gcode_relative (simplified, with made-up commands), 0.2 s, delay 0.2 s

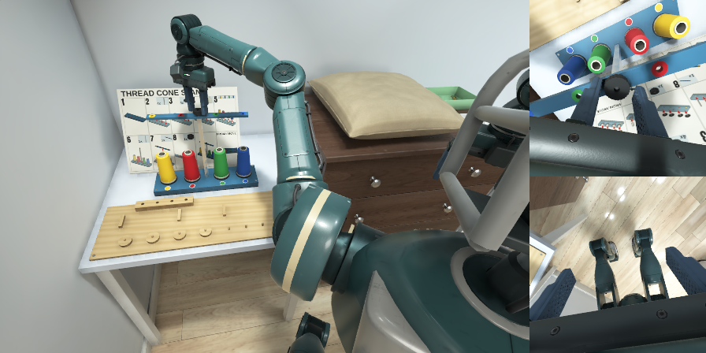R 352 -21 1063, 0 0 -100, 0 -100 0, 110. L 312 681 1050, -1 -1 -100, -6 100 -1, 38. Base. Camera -216 168 1417, 66 35 -66, 50 -87 4

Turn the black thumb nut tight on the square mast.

T2 G91 G1 X0.0 Y0.0 Z0.0 A0.0 B0.1 C8.5 S22.0
